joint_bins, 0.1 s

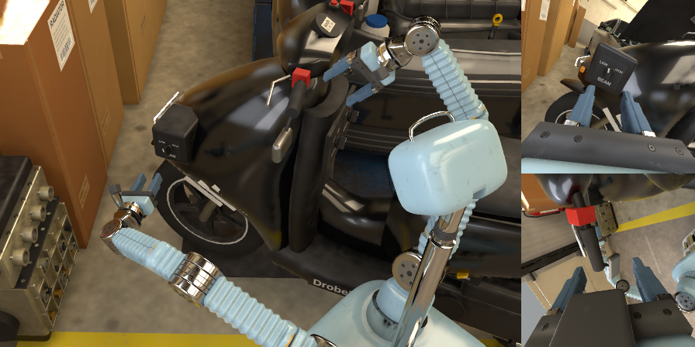R joints 5 -5 38 55 -9 94 80, 373 -166 1118, 58 40 -71, -59 -39 -71, 76. L joints 10 53 0 58 82 63 78, 774 141 738, 52 -85 1, -83 -50 26, 42. Torso joints 247. Camera -261 743 1871, 51 -52 -69, -70 -71 2

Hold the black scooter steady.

128 128 128 128 128 128 128 205 128 127 128 129 128 128 128 114 128
